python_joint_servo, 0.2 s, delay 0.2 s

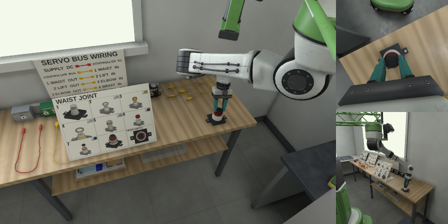R joints -67 70 118 81 -83 -73 -39, 689 134 86, -26 -9 -96, -33 94 0, 36. Torso joints 535. Base. Camera -173 212 895, 67 16 -72, 27 -96 4
arm.servo_j([-1.161, 1.217, 2.058, 1.421, -1.451, -1.271, -0.686])
arm.gripper.move(0.036)
torso.move(0.535)
base.move(0.000, 0.000, 0.000)

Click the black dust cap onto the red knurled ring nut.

arm.servo_j([-1.155, 1.218, 2.058, 1.418, -1.453, -1.277, -0.691])
arm.gripper.move(0.054)
